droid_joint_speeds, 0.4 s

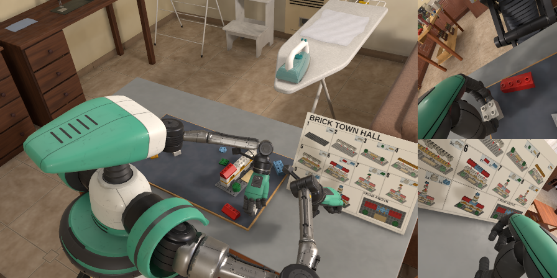R joints 72 65 -70 108 47 -68 60, 558 -290 102, 0 0 -100, 98 -22 0, 19, tips 17 23 106, 17 70 108, 6 43 74, -10 40 66, -21 39 60. L joints 82 0 -88 52 113 -91 -104, 449 -78 40, 0 0 -100, 90 44 0, 26, tips 15 -27 124, 24 -68 125, 6 -68 125, -10 -40 59, -21 -40 54. Torso joints 242. Base. Camera -217 -744 1148, 46 61 -64, 75 -65 -8

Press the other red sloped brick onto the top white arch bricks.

[0.00, 0.00, 0.00, 0.00, 0.00, 0.00, 0.00, 0.80, 0.000, 0.000, 0.000, 0.000, 0.000, 0.000, 0.000, 0.000, 0.000, 0.000, 0.000, 0.000, 0.000, 0.000, 0.000, -0.02, -0.05, 0.00, -0.14, -0.02, -0.02, -0.09, 0.88, 0.000, 0.000, 0.000, 0.000, 0.000, 0.000, 0.000, 0.000, 0.000, -0.002, -0.003, -0.004, -0.001, -0.003, -0.006, 0.000, 0.000, 0.000, 0.000]
